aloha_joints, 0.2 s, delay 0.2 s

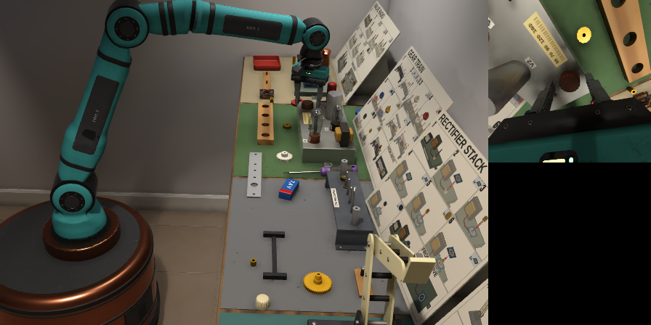R joints 12 18 82 0 80 -60, 819 -158 914, 0 0 -100, -74 67 0, 59. Camera 67 -1564 1626, 30 80 -51, 94 -35 1
[0.205, 0.308, 1.437, 0.000, 1.396, -1.040, 0.54]

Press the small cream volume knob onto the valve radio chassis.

[0.230, 0.291, 1.318, 0.000, 1.532, -1.101, 0.54]
